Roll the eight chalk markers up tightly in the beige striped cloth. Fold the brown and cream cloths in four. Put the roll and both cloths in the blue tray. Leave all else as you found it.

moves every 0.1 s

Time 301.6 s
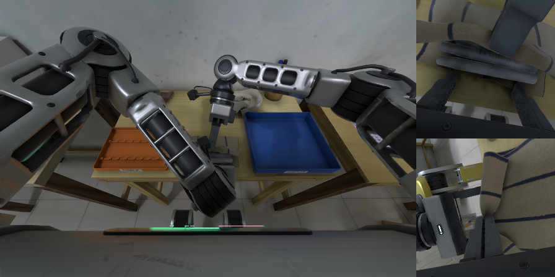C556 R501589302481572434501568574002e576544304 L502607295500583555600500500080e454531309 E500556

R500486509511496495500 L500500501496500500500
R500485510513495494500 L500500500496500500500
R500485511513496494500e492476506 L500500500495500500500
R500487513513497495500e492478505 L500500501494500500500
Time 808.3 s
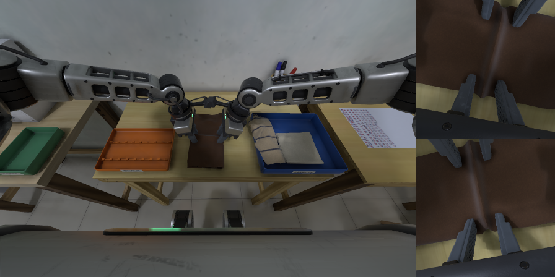C556 R511606321469595501501500600029e592529297 L488606321521598500499500400030e413529297 E500556

hold
R501502500499500500497 L500503500500500501497
hold
R500502500500501500497 L500502500500500500497
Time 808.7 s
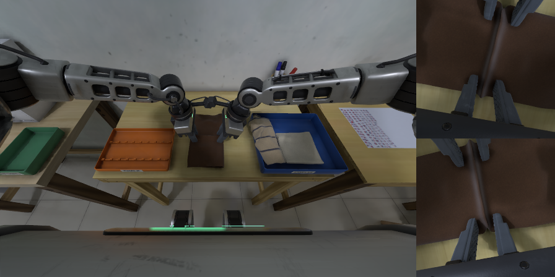C556 R511606321469595500501500600023e592530297 L488606321520598500499500400024e413529297 E500556

hold
R500502499500500500497 L500503500500500500497
Le501496501
R501502500499500499497 L499502500500500500497
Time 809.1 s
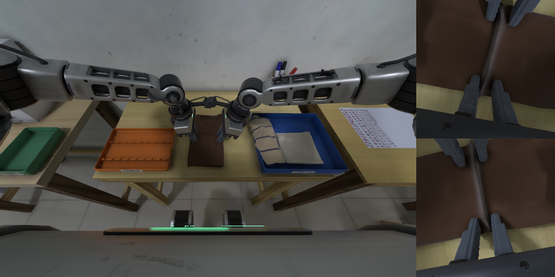C556 R511606321469595501502500600018e592530297 L488606321521598500499500400019e413528297 E500556

Re499497501
R500502500500500500497 L500503500499500500497
hold
R501502500500500500497 L500502499500500500497
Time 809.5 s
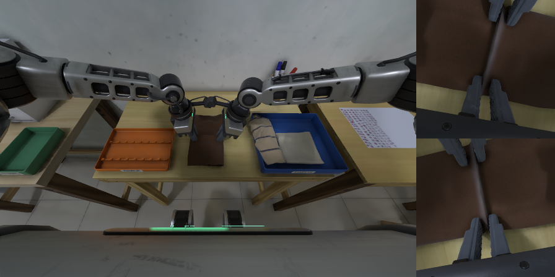C556 R511606321469595501502500600012e592529297 L488606322521598500499500400014e414528297 E500556

hold
R501502500500500500497 L499503500500500500497
hold
R500502500500500499497
